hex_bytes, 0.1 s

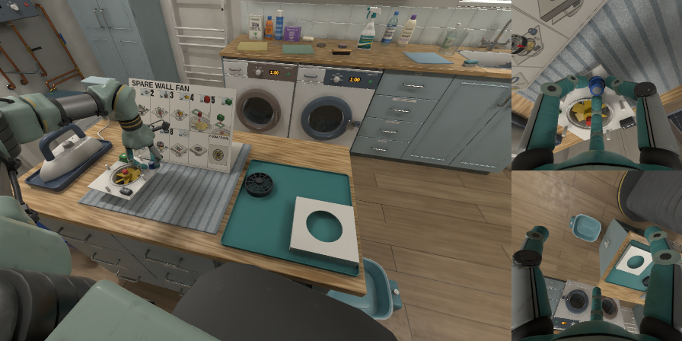R 472 228 99, 0 100 0, -93 0 38, 142, tips 0 -82 147, 71 41 147, -71 41 147. L -367 493 528, 1 100 0, 92 -1 -40, 29, tips 0 23 147, 19 -11 147, -20 -12 147. Base. Head 22 45. Camera 567, 0 71 70, 100 0 0

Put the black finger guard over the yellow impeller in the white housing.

7FF8057FF80080080000080080080080080080080080080081484A77A800800800B7580084C8008457D98007C07DB800800800800800800
